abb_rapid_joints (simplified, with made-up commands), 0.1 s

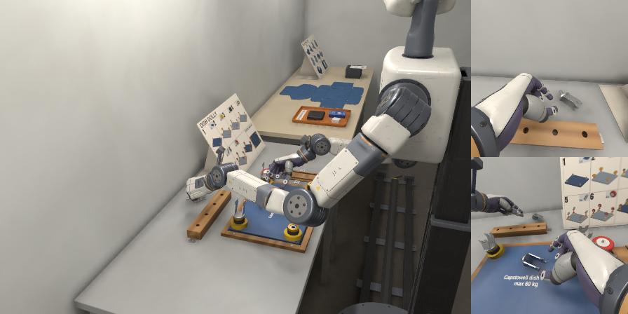R joints -9 12 -18 114 16 -47 50, 470 -57 81, 17 68 -72, 97 -25 0, 29, tips 15 16 125, 15 77 125, 6 44 74, -10 40 66, -22 39 60. L joints 36 16 -38 68 22 -40 64, 714 94 83, 23 -56 -79, -94 -35 -2, 7, tips 15 -31 125, 16 -63 125, 6 -44 74, -10 -40 66, -21 -39 59. Torso joints 798. Base. Camera 88 1218 847, 35 -83 -44, -93 -37 -4
T_ROB_R: MoveAbsJ [-8.9,12.0,-18.5,114.0,15.7,-46.7,49.7], v10, fine, tool0;
T_ROB_R: g_MoveTo 29.4;
T_ROB_R: Set_thumb [14.7,16.2,124.6];
T_ROB_R: Set_index [15.5,77.5,125.4];
T_ROB_R: Set_middle [6.5,43.8,74.0];
T_ROB_R: Set_ring [-10.0,40.3,65.9];
T_ROB_R: Set_little [-21.6,38.7,59.9];
T_ROB_L: MoveAbsJ [35.6,16.4,-37.5,68.4,22.2,-39.8,64.2], v10, fine, tool0;
T_ROB_L: g_MoveTo 6.8;
T_ROB_L: Set_thumb [15.1,-31.4,124.7];
T_ROB_L: Set_index [15.7,-62.5,125.1];
T_ROB_L: Set_middle [6.2,-43.9,73.8];
T_ROB_L: Set_ring [-9.9,-40.3,65.8];
T_ROB_L: Set_little [-21.5,-39.5,59.4];
Set_torso [798.0];
Set_base [0.0,0.0,0.0];

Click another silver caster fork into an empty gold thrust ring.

T_ROB_R: g_MoveTo 29.8;
T_ROB_R: Set_thumb [14.8,15.7,124.6];
T_ROB_R: Set_middle [6.5,43.9,74.0];
T_ROB_R: Set_ring [-10.1,40.4,65.3];
T_ROB_R: Set_little [-21.4,38.7,59.9];
T_ROB_L: MoveAbsJ [34.4,11.0,-33.4,63.4,9.2,-40.2,74.3], v300, fine, tool0;
T_ROB_L: g_MoveTo 7.2;
T_ROB_L: Set_thumb [15.3,-31.3,124.2];
T_ROB_L: Set_index [15.6,-62.8,125.0];
T_ROB_L: Set_middle [6.2,-44.0,73.3];
T_ROB_L: Set_ring [-9.9,-40.3,65.7];
T_ROB_L: Set_little [-21.3,-39.5,59.6];
